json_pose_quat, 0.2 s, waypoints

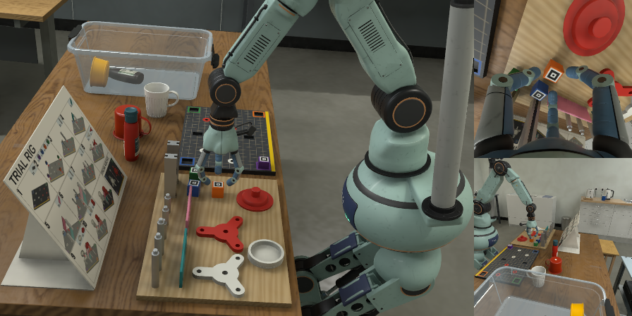R 395 40 72, -1 0 -100, -4 100 0, 48, tips 0 -31 147, 28 16 147, -28 16 147. Base. Camera 416 1236 862, -5 -85 -52, -100 0 8
{"arm": {"position": [0.395, 0.040, 0.072], "rotation": [0.005, 0.020, -1.000, 0.000], "gripper": 0.048, "thumb": [0.000, -0.031, 0.147], "index": [0.028, 0.016, 0.147], "middle": [-0.028, 0.016, 0.147]}, "base": [0.000, 0.000, 0.000]}

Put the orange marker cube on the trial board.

{"arm": {"position": [0.395, 0.040, 0.050], "gripper": 0.047, "middle": [-0.028, 0.015, 0.147]}, "base": [0.001, 0.000, 0.000]}
